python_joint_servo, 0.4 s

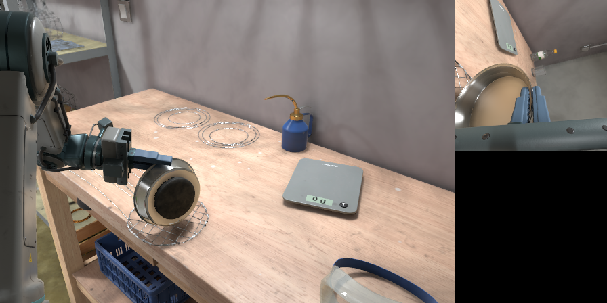R joints -48 34 11 105 104 -97 63, 487 249 154, 65 -74 -17, -4 -26 97, 5. Torso joints 462. Camera 62 -287 527, 67 58 -46, 65 -76 -1
arm.servo_j([-0.833, 0.591, 0.183, 1.830, 1.819, -1.694, 1.098])
arm.gripper.move(0.005)
torso.move(0.462)

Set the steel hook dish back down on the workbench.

arm.servo_j([-0.823, 0.583, 0.183, 1.827, 1.832, -1.688, 1.105])
arm.gripper.move(0.000)
